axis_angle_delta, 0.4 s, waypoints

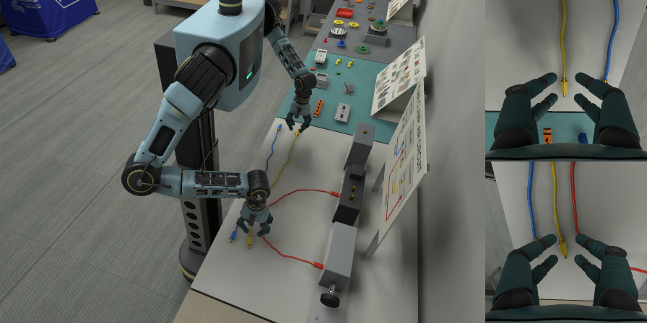R 232 -252 62, 0 3 -100, 100 7 0, 26, tips 19 -21 131, 19 21 131, -19 21 131, -19 -21 131. L 235 306 62, 0 -3 -100, -100 0 0, 25, tips 19 20 131, 19 -21 131, -19 -21 131, -19 21 131. Base. Camera 383 -790 949, -24 65 -72, 93 36 2

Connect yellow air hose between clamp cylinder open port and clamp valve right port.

right position: -1.1 -0.2 -4.3; rotation: -0.01 0.00 1.00 11.6; gripper: 2.6; thumb: 0.0 0.0 0.0; index: 0.0 0.0 0.0; middle: 0.0 0.0 0.0; ring: 0.0 0.0 0.0
left position: 0.4 -0.2 -4.3; rotation: -0.62 -0.36 0.70 0.7; gripper: 2.6; index: 0.0 0.0 0.0; middle: 0.0 0.0 0.0; ring: 0.0 0.0 0.0
base: 0.0 0.0 0.0
